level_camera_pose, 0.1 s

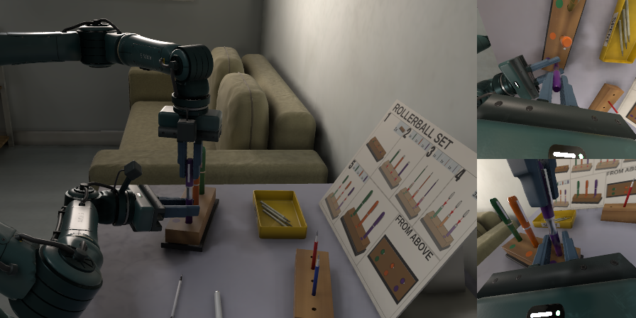R -75 469 855, 89 19 42, 43 -3 -90, 23. L -76 390 855, -1 100 1, 99 1 -10, 15. Base. Camera 548, 2 39 92, 100 -5 0
R481617464589519542543497410023 L481598464499600501599501490015 B500500500

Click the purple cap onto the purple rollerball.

L481598464499600501599501490000
